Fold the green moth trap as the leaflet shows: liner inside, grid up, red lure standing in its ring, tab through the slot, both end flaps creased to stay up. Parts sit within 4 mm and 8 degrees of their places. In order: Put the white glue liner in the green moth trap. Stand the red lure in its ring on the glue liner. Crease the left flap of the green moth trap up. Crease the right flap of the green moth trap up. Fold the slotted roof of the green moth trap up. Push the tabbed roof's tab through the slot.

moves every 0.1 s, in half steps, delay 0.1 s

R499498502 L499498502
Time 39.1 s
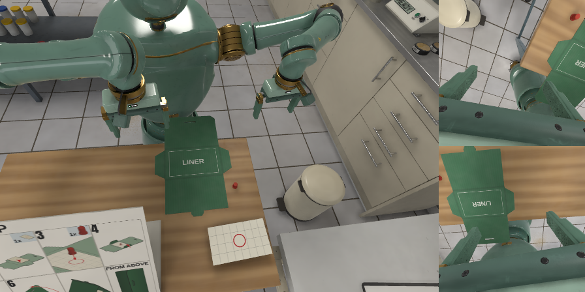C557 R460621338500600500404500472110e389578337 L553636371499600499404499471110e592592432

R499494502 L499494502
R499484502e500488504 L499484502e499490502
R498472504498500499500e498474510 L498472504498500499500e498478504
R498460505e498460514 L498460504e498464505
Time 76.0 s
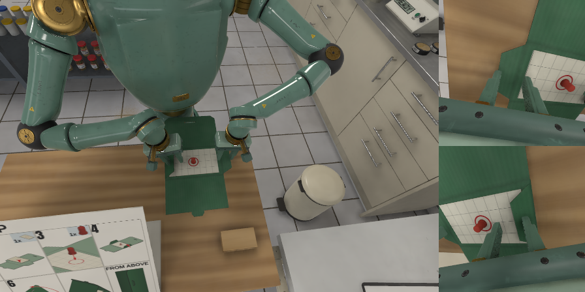C557 R475678346526597503404526487034e390633341 L519677352485599497402485485036e584598391

L500498500
hold
hold
L508498501501500494500
L516500503502500486500
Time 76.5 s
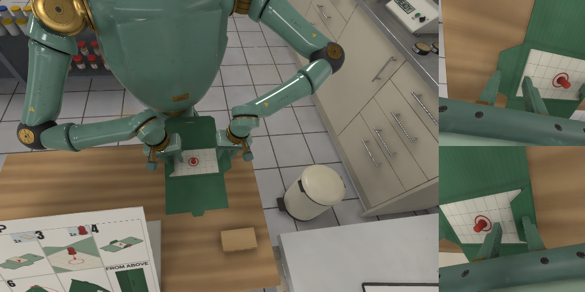C557 R475678346526597503404526487035e390633341 L519676352483598497403482485036e585598392

L516510503504500482500
L513520501503500484500
L506520501502500490500
L502516501
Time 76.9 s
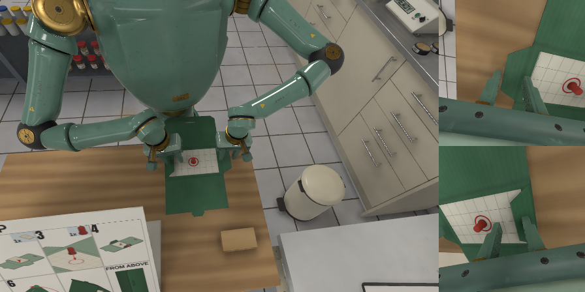C557 R475678346526597503404526487035e390633341 L522679353494600499401494485036e582598388

L502512501
L500508500
hold
hold
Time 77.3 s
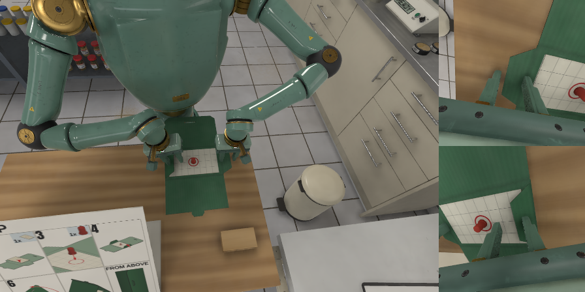C557 R475678346526597503404526487035e390633341 L522681353495600499401495485036e582598388

L494504499
L487504499
L486502498
L486502498499502502500
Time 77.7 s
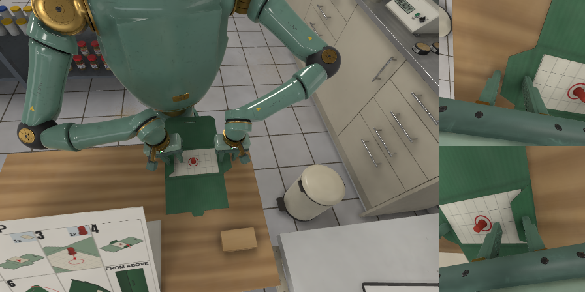C557 R475678346525597503404526487035e390633341 L521681352496600499401496484036e581598387

L490500498
L496498500
L499498502
L502498501
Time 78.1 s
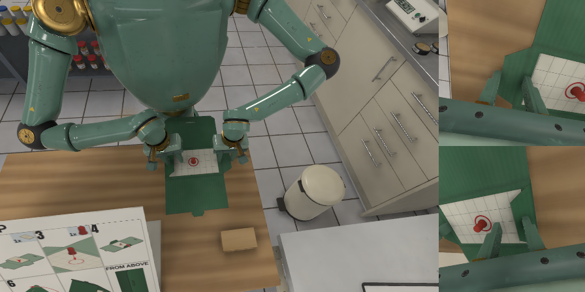C557 R475678346525597503404526487035e390633341 L520681352495600499401495485036e580599387

L502500501
L500504500
L496504500
L494502499
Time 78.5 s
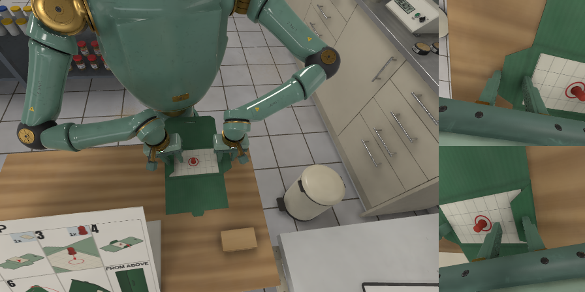C557 R475678346526597503404526487035e390633341 L520681352495600499401495485036e580599387

hold
L496500500
L496498500500500504500
L496494500499500508500
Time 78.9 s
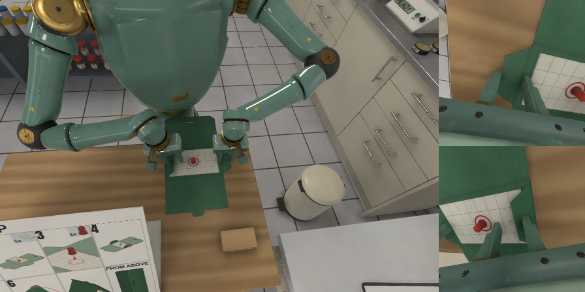C557 R475678346525597503404526487035e390633341 L520680352495600499401495485037e580599387

L496488500498500510500
L494486499500500511500
L494486499500500511500
L492486499497500512500
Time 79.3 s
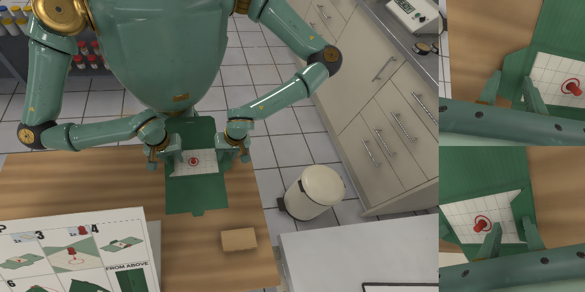C557 R475678346525597503404526487035e390633341 L520678352489599499402489485037e582598389

L491486500497500512500
L494488499500500509500
L496492498499500506500
hold
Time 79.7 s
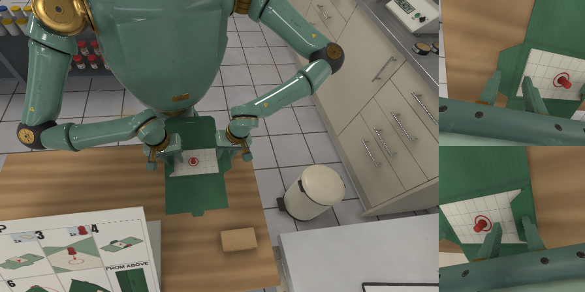C557 R475678346526597503404526487035e390633341 L518676352482598497403482485036e585598392

hold
L510500502501500492500
L518502504502500486500
L516510503504500482500
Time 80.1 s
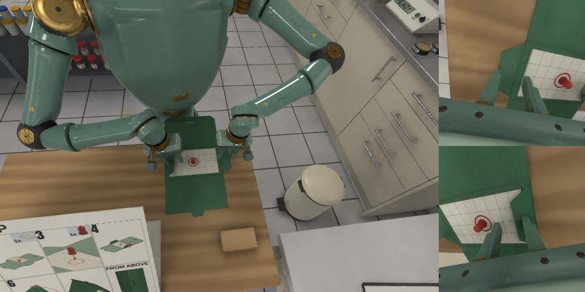C557 R475678346526597503404526487035e390633341 L520676352485599498402485485036e585598392

L513520501504500482500
L506520501
L502514501
L502510501
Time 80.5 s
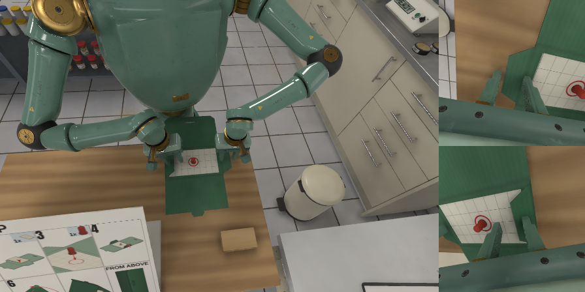C557 R475678346526597503404526487035e390633341 L522679353495600500401495485036e582598388

L500508500
hold
hold
L494504499500500500500
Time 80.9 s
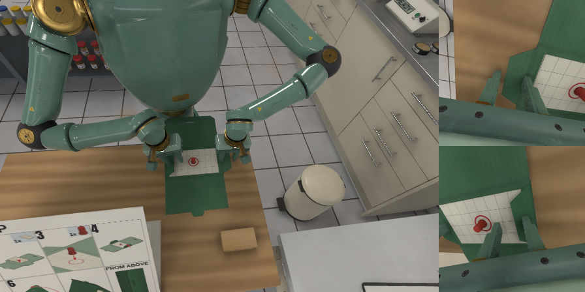C557 R475678346526597503404526487035e390633341 L522681353495600499401495485036e581599388

L487504499
L486502498
hold
L494500499
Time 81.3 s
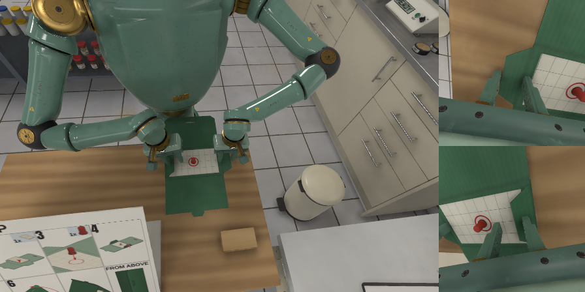C557 R475678346526597503404526487035e390633341 L520681352496600499401496485036e580599387

L496498498
L500498500
L504498500
L504500502
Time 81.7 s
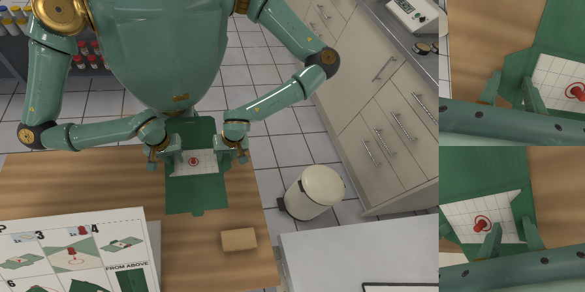C557 R475678346526597503404526487035e390633341 L520680352495600499401495485036e580599387

L500504500
L496504500
L494502499
hold
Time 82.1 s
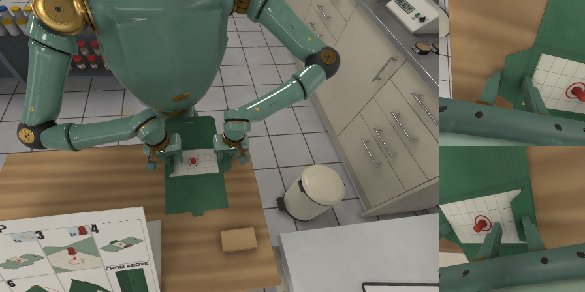C557 R475678346526597503404526487035e390633341 L520681352495600499401495485037e580599387

L496500498
L498498499498500504500
L498494499499500508500
L496490500498500510500
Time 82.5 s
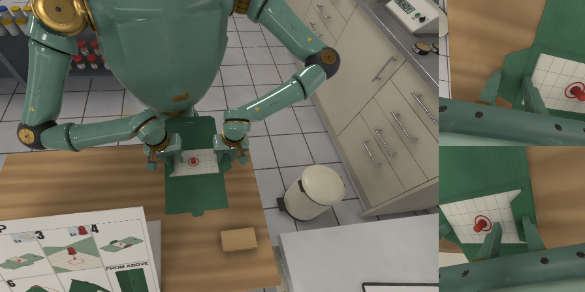C557 R475678346526597503404526487035e390633341 L520680352494600499401494485036e580599387

L496486500498500510500
L494486499500500511500
L494486499500500511500
L496488500498500510500
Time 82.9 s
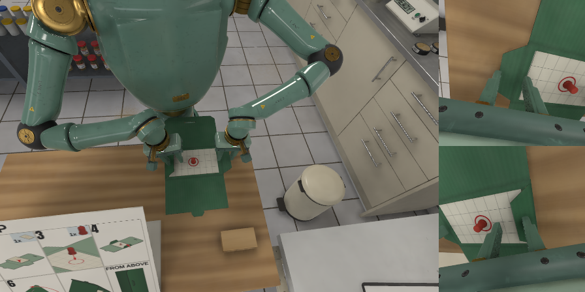C557 R475678346526597503404526487035e390633341 L519678352487599498402486485036e583598390

L496488500499500508500
hold
L500498500501500503500
hold
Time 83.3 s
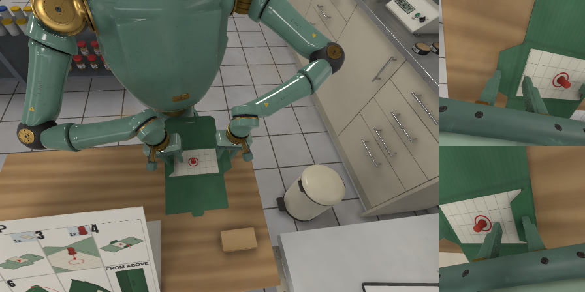C557 R475678346526597503404526487035e390633341 L518676352482598497403482485036e585598392

hold
L508498501501500492500
L516500503502500486500
L514510502501500483500
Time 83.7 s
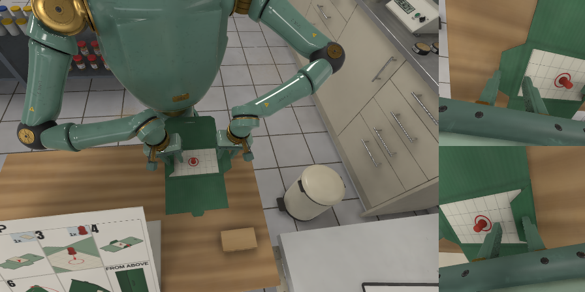C557 R475678346526597503404526487035e390633341 L520676352485599498402485485036e585598392

L511520500501500483500
L506520501501500487500
L502514501
L502512501
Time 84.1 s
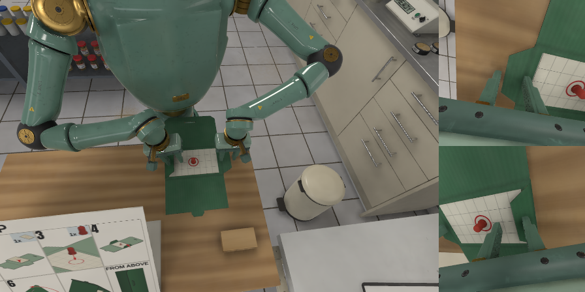C557 R475678346526597503404526487035e390633341 L522679352495600499401495485036e582598388

L500508500
L500504500
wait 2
L494502499
L487502499
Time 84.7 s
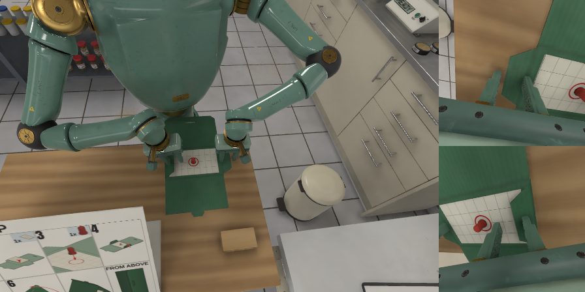C557 R475678346526597503404526487035e390633341 L522681352496600499401495485036e581599388

L486502498
L487502499
L492500499
L496498500
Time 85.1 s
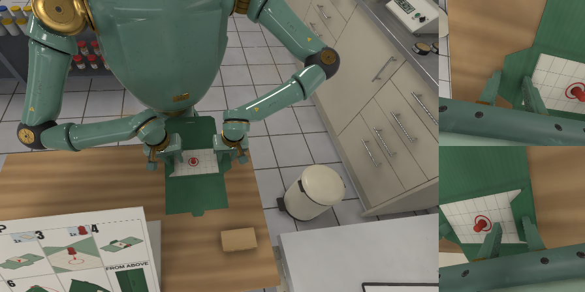C557 R475678346526597503404526487035e390633341 L520681352496600499401496485036e580599387

L498496499
L502498501
L502500501
L500504500
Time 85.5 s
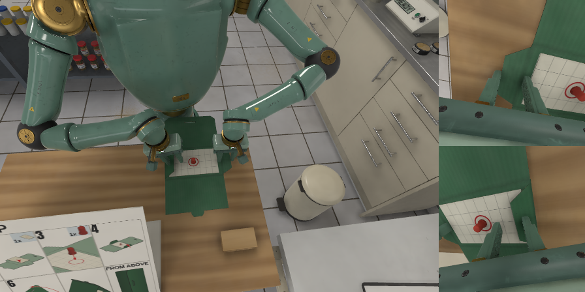C557 R475678346526597503404526487035e390633341 L520680352496600499401495485036e580599387

L496504498
L494502499
hold
L494500499
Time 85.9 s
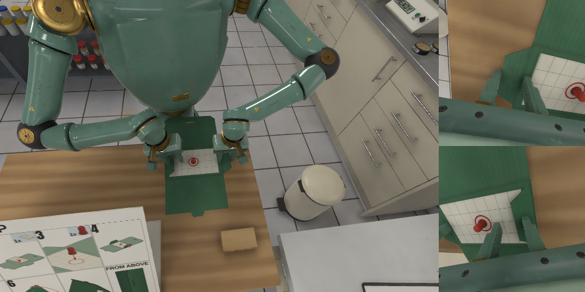C557 R475678346525597503404526487035e390633341 L520681352496600499401496485036e580599387

L496496500499500506500
L496494500500500509500
L496490500500500511500
L494486499498500510500
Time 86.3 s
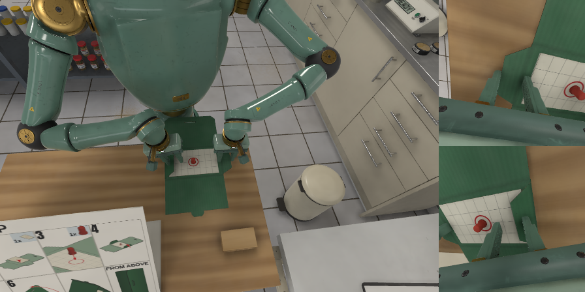C557 R475678346525597503404526487035e390633341 L520680352493600499401493485036e581599388

L492486499498500510500
L492486499498500510500
L491486500499500513500
L491486500500500511500
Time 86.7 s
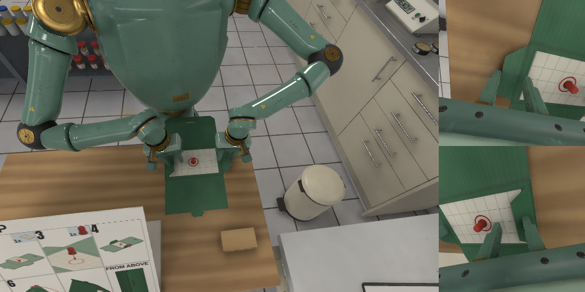C557 R475678346525597503404526487035e390633341 L520678352487599498402487485037e583598390

L491492500499500506500
hold
hold
hold
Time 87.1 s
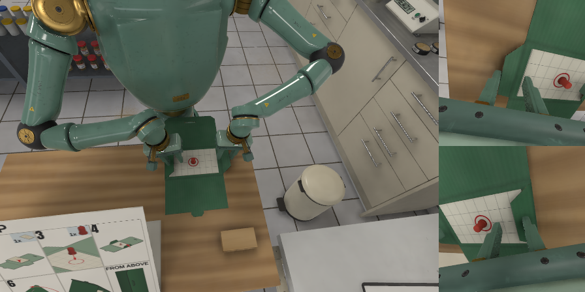C557 R475678346525597503404526487035e390633341 L519676352483598497403483485037e585598392

L491494500
L489490500500500504500
L485492500
L481498498
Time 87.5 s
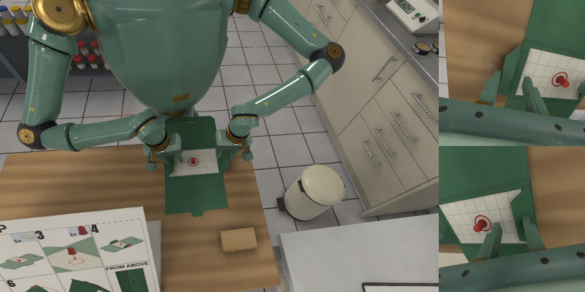C557 R475678346525597503404526487035e390633341 L518674352482598497403482485036e584598391

L475500498498500504500
L471502496
L471502496499500506500
L473502497499500506500
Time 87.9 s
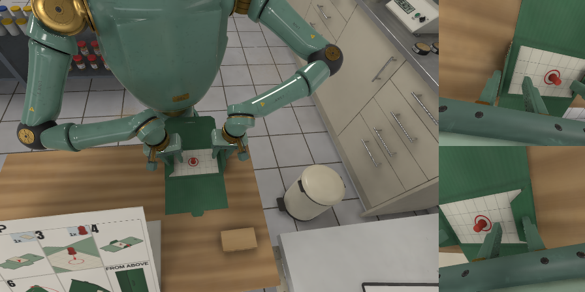C557 R475678346525597503404526487035e390633341 L514674351481598497403480485036e583598389

L477502496499500506500
L481504498499500506500
L486506498
L487508499498500504500
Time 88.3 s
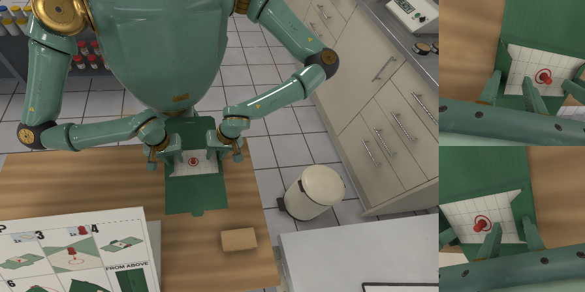C557 R475678346525597503404526487035e390633341 L509675350476597497404476485036e581600388

R497496501 L489510500
R494488499500500500500 L494510499
R487480499500500504500 L496508500
R481480498499500513500 L498506499
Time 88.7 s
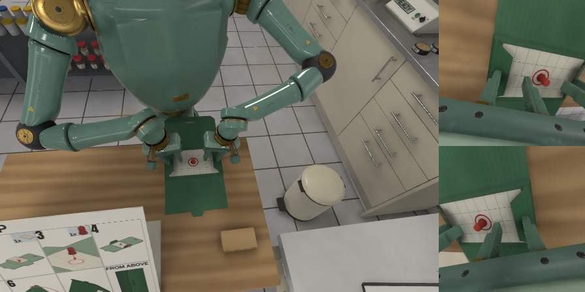C557 R475677346525597503404526487035e389633340 L507677350475597496404475486036e580602388

R477482496497500521500 L500506500
R477482498498500525500
R481478498497500527500
R488476497497500527500
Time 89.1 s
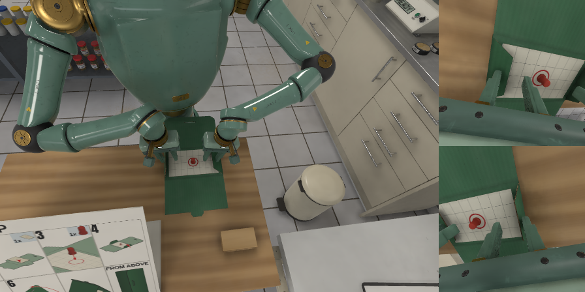C557 R470673346513599502402513487035e393629335 L507677350475597496404475486036e579603388

R495482498
R498492499499500506500e512496492
hold
R500500500
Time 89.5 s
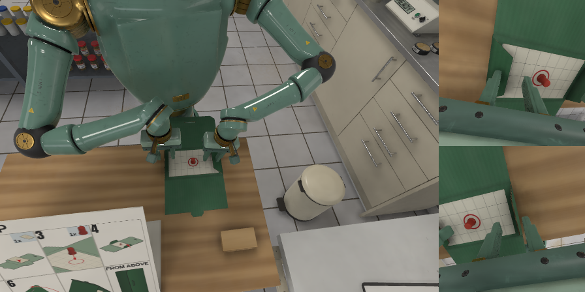C557 R469669346500600500401500487035e399625330 L507677350475597496404475486036e579603388

R501500492
R507500455
R513500416500500500503
R525500400e515494491
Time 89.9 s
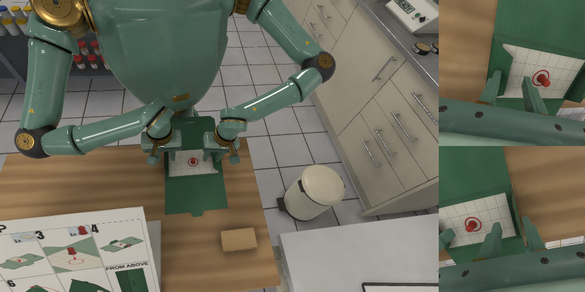C557 R469669342500600500401500487035e399624329 L507677350475597496404475486036e579603388

R534502399500500500506e532498492
R545504404e548498491
R556506409498500499509e563498491
R568508416e577498495
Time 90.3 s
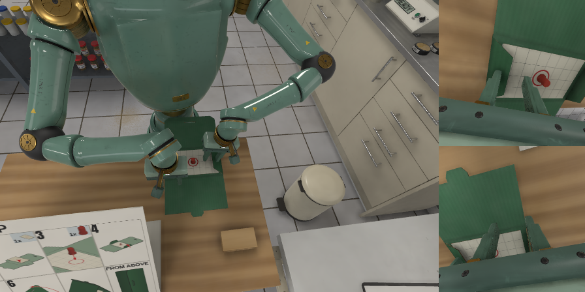C557 R476670320499600501401500487044e405623327 L507677350475597496404475486036e579603388

R576510424498500499507e589496498
R574514432
R566524442
R542534464
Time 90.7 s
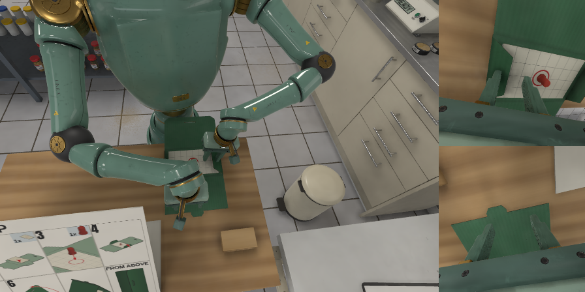C557 R493673302499600501401499488060e428621327 L507677350475597496404475486036e579603388

R519542487
R503534497
R500522500
R500510500
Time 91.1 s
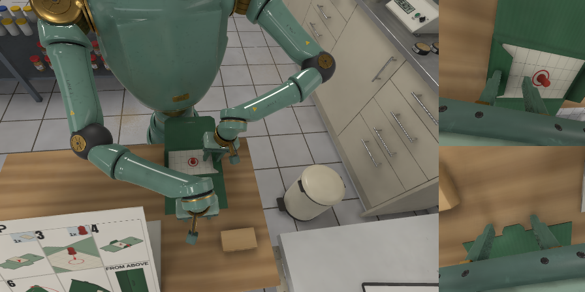C557 R497680299499600501401500487060e432623329 L507677350475597496404475486036e579603388

hold
hold
L500504500
L502496501
L505488502
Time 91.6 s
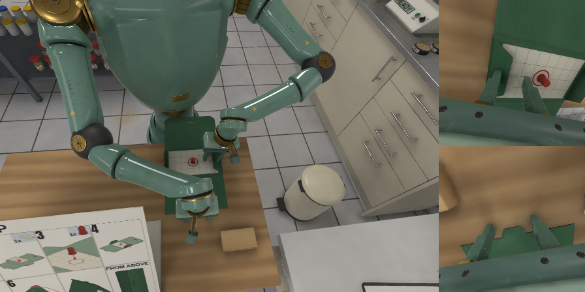C557 R497681299500600500401500487060e431623329 L507677350475597496404475486036e579603388

L514482502502500496500
L519480502503500488500
L523482504502500481500
L523482504502500475500
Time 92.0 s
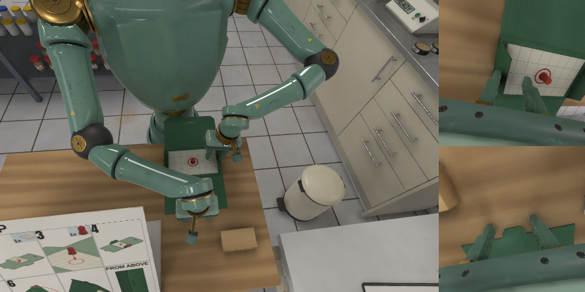C557 R497681299500600500401500487060e431623329 L509674351479598497403479485036e580599387

L521478503504500471500
L513474501505500474500
L506482501503500484500
hold
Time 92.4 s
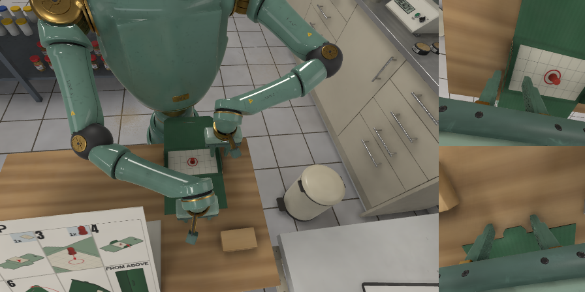C557 R497681299500600500401500487060e432623329 L513670351497600499401497485036e576592381

hold
R498502504 L502500529496498514500
R499500506 L505498562492496527500
R498500510 L510496577489494534500
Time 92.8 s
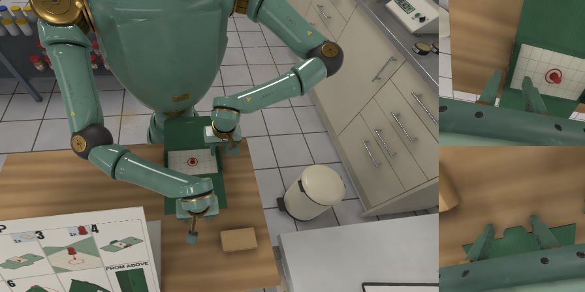C557 R497681299500600500401500487059e431623329 L514669353496600499401496484036e578591383

R498500510 L509496574489494534500
R496498509 L507496573490494533500
R497498507 L507496573490494533500
L507494573489494534500
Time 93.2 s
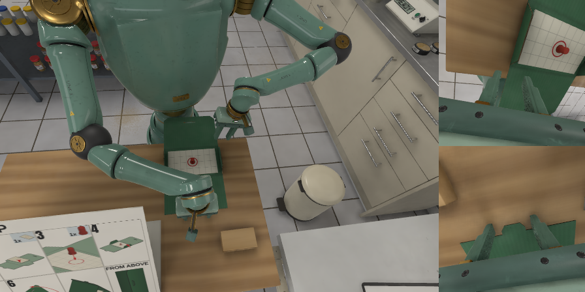C557 R496681301500600500401500487060e430624329 L516668369472596490406471482036e594597406

L509494574489494534497
L509494572492494533500
L508496569492494533500
L506498566489494534500
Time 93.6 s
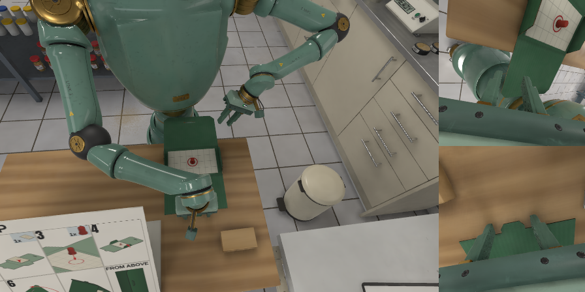C557 R496681301500600500401500487060e430624329 L518667387448583480419444481033e601595442

L503500558489494534500
L500502544491496531500
L497504531492496527500
R500500500 L496506524491496525500
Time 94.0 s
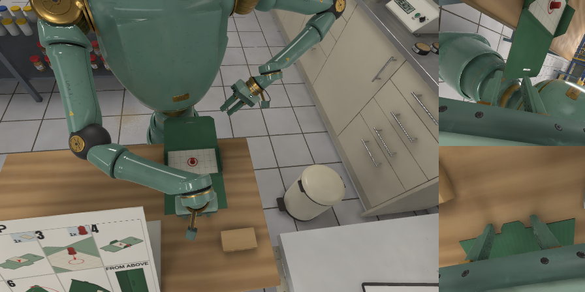C557 R496681301500600500401500487060e430624329 L519667398432568472434427483033e600591454

L495510520490496522500
L494512517493496521500
L494510513494496519500
L494508508492498518500
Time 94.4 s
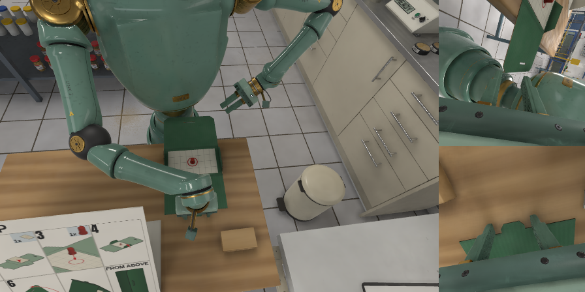C557 R496681301500600500401500487060e430624329 L518670402422553466449415485033e599593459

L493508506493498516500e487528518
L492506503493498516500e484532526
L493508506495496515500e479534532
L491512505494496519500e471544540
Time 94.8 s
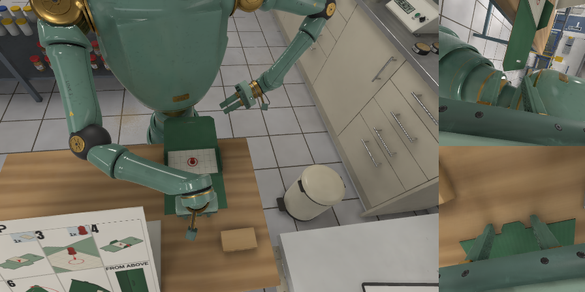C557 R496681301500600500401500487060e430624329 L517671403417542463459410489033e597598462

L489518506492496523500e456560550
L489520506492494527500e442570555
L490524507491492531500e430576554
L489524506490492533500e416582550
